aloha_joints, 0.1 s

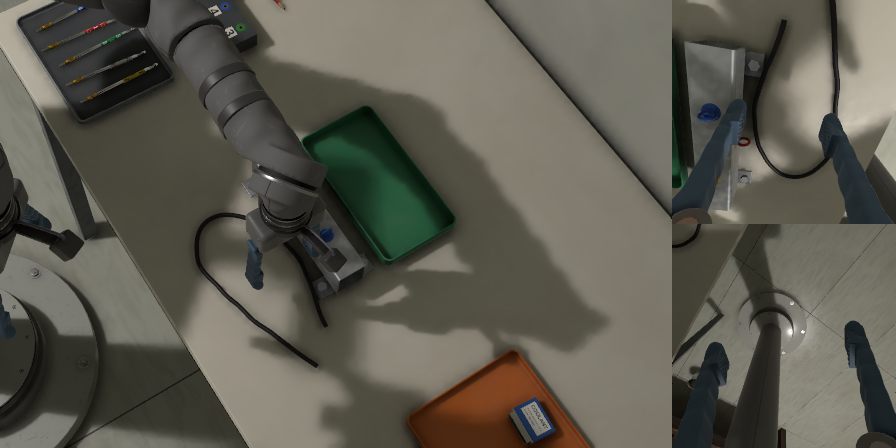R joints 99 37 -79 121 -119 125 -145, 400 -115 1089, 0 0 -100, 11 -99 0, 124. L joints 77 12 -78 55 -140 109 -34, 665 91 878, 0 -1 -100, -64 -76 1, 80. Camera 828 -495 2252, -7 43 -90, 96 29 6
[1.340, 0.214, -1.370, 0.957, -2.445, 1.896, -0.588, 0.65, 1.728, 0.648, -1.375, 2.109, -2.075, 2.182, -2.524, 1.00]

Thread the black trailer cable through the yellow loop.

[1.333, 0.211, -1.369, 0.953, -2.446, 1.887, -0.587, 0.65, 1.728, 0.648, -1.375, 2.109, -2.075, 2.182, -2.524, 1.00]
